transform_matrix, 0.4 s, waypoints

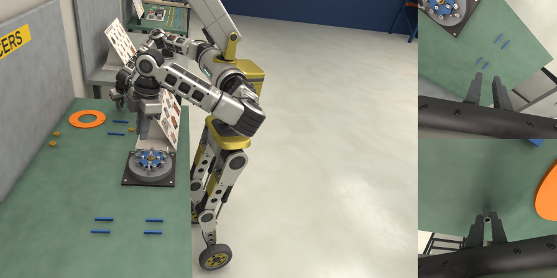R 462 -368 34, 13 -32 -94, 92 39 0, 14. L 431 384 353, 12 3 -99, -24 97 0, 20. Base. Camera 511 1076 824, -32 -76 -56, -94 31 12
right matrix: -0.364 0.923 0.128 0.462 0.867 0.385 -0.317 -0.368 -0.341 -0.004 -0.940 0.034; gripper: 0.014
left matrix: -0.965 -0.236 0.115 0.431 -0.234 0.972 0.029 0.384 -0.119 0.001 -0.993 0.353; gripper: 0.020
base: 0.000 0.000 0.000

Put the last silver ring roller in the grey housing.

right matrix: -0.363 0.923 0.128 0.460 0.867 0.385 -0.316 -0.363 -0.341 -0.004 -0.940 0.048; gripper: 0.000
